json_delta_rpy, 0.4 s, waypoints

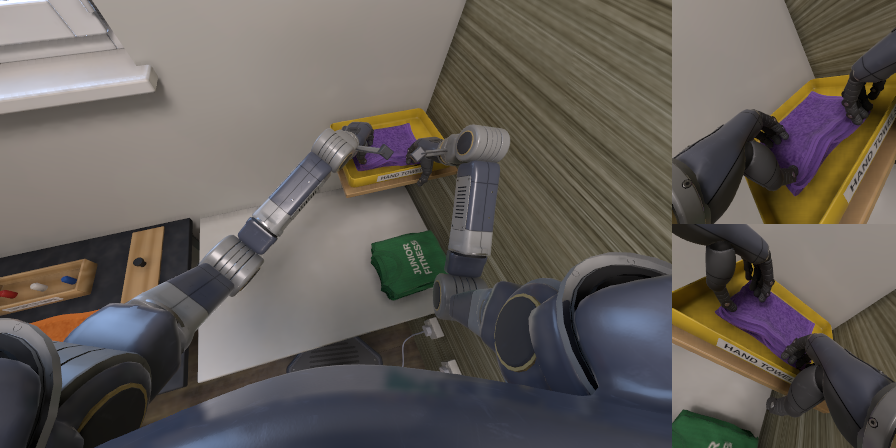R 542 -280 1150, 5 4 -100, 99 8 6, 64, tips 15 7 124, 21 86 125, 4 86 125, -12 87 121, -27 86 110. L 619 -152 1163, 25 -29 -92, -88 32 -34, 44, tips 15 -18 124, 21 -77 126, 4 -77 125, -12 -78 121, -28 -79 109. Base. Head -6 60. Camera 100 -8 1665, 49 -5 -87, -11 -99 0

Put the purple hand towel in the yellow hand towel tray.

{"right": {"position": {"x": -0.2, "y": 0.0, "z": -8.7}, "thumb": {"thumb_x": 0.1, "thumb_y": 0.1, "thumb_z": 0.0}, "index": {"index_x": 0.0, "index_y": 0.3, "index_z": 0.0}, "middle": {"middle_x": 0.0, "middle_y": 0.2, "middle_z": 0.0}, "ring": {"ring_x": 0.0, "ring_y": 0.2, "ring_z": 0.0}, "little": {"little_x": -0.7, "little_y": 3.6, "little_z": -1.3}}, "left": {"position": {"x": -0.7, "y": 0.2, "z": -6.0}, "rotation": {"roll": 0.0, "pitch": 0.1, "yaw": 0.0}, "grip": 0.49, "thumb": {"thumb_x": 0.4, "thumb_y": 3.4, "thumb_z": 1.4}, "index": {"index_x": 0.0, "index_y": -0.1, "index_z": 0.0}, "middle": {"middle_x": 0.0, "middle_y": -0.1, "middle_z": 0.0}, "ring": {"ring_x": 0.0, "ring_y": -0.2, "ring_z": 0.0}, "little": {"little_x": 0.1, "little_y": -0.2, "little_z": 0.0}}}
